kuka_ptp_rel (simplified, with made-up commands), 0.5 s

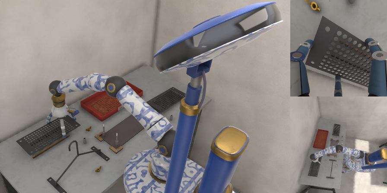R joints 2 62 29 58 -28 66 -64, 662 122 65, 0 1 -100, 2 100 1, 142, tips 0 -77 147, 71 39 146, -70 38 147. Torso joints 526. Base. Camera -316 699 1130, 48 -63 -61, -76 -64 7

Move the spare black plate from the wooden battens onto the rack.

PTP_REL {A1 13.31, A2 -11.56, A3 1.24, A4 17.28, A5 2.07, A6 -4.87, A7 -6.47}
GRIP(127.6)
SET_thumb({thumb_x 0.0, thumb_y -1.0, thumb_z -0.5})
SET_index({index_x -1.0, index_y -0.4, index_z 0.0})
